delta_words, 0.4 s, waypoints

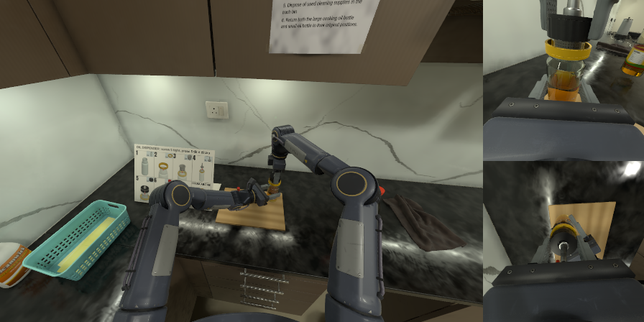R 160 513 568, -1 100 0, -9 0 -100, 51. L 166 608 571, 89 17 42, 43 0 -90, 57. Base. Camera 679, 0 59 80, 100 0 0

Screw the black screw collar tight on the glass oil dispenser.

R right 0 cw 34 open 12 L right 0 tipaway 0 close 6 B500500500
